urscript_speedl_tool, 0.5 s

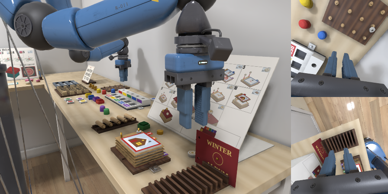R 87 147 378, 2 100 -1, -93 1 -36, 24. L -140 238 1317, 0 100 -1, 61 1 79, 18. Base. Camera 317, 0 26 97, 100 2 0

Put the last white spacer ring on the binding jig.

speedl(in_tool([0.000, 0.000, 0.000, 0.00, 0.00, 0.00]), a=5) # right
rq_move(190) # right
speedl(in_tool([0.157, 0.150, 0.050, 0.00, 0.00, -0.16]), a=5) # left
rq_move(206) # left
set_base([0.000, 0.000, 0.000])
